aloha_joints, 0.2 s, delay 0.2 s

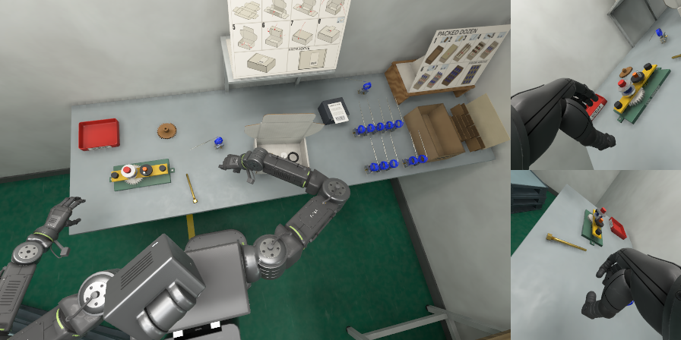R joints 61 63 -82 116 85 -41 -22, 428 -151 129, 0 6 -100, 37 93 6, 16, tips 14 19 91, 14 58 91, 5 37 62, -8 34 56, -18 33 50. L joints 89 122 -115 124 129 -18 -61, 342 418 192, 35 -14 -93, -86 35 -38, 62, tips 13 -2 104, 18 -76 106, 4 -76 106, -11 -77 102, -23 -75 92. Torso joints 881. Base. Camera 130 -114 1133, 27 -14 -95, -18 -98 9
[1.556, 2.124, -2.003, 2.170, 2.255, -0.316, -1.070, 0.76, 0.013, -0.002, 0.104, 0.018, -0.076, 0.106, 0.004, -0.076, 0.106, -0.011, -0.077, 0.102, -0.023, -0.075, 0.092, 1.058, 1.105, -1.438, 2.033, 1.488, -0.716, -0.384, 0.20, 0.014, 0.019, 0.091, 0.014, 0.058, 0.091, 0.005, 0.037, 0.062, -0.008, 0.034, 0.056, -0.018, 0.033, 0.050, 0.881, 0.000, 0.000, 0.000]

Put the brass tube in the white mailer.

[1.557, 2.127, -2.001, 2.171, 2.255, -0.319, -1.070, 0.76, 0.013, -0.002, 0.104, 0.018, -0.077, 0.106, 0.004, -0.076, 0.106, -0.011, -0.077, 0.102, -0.023, -0.078, 0.090, 1.097, 0.775, -1.471, 1.959, 1.512, -0.818, -0.500, 0.20, 0.014, 0.019, 0.091, 0.014, 0.059, 0.091, 0.005, 0.037, 0.062, -0.009, 0.034, 0.056, -0.017, 0.033, 0.050, 0.881, 0.000, 0.000, 0.000]
